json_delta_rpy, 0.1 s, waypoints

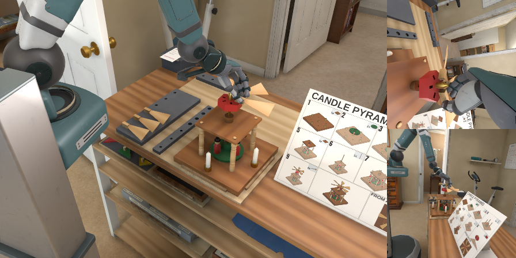R 437 -339 260, -5 -54 -84, 100 -8 -1, 18, tips 15 30 124, 23 64 126, 7 63 125. Base. Camera -418 -545 843, 72 30 -63, 38 -92 -1

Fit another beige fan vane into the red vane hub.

{"arm": {"position": {"x": 0.0, "y": 0.0, "z": 9.9}, "grip": 0.23, "thumb": {"thumb_x": 0.0, "thumb_y": -2.0, "thumb_z": 0.0}, "index": {"index_x": 1.0, "index_y": 1.0, "index_z": 0.0}, "middle": {"middle_x": 0.0, "middle_y": 3.0, "middle_z": 0.0}}}
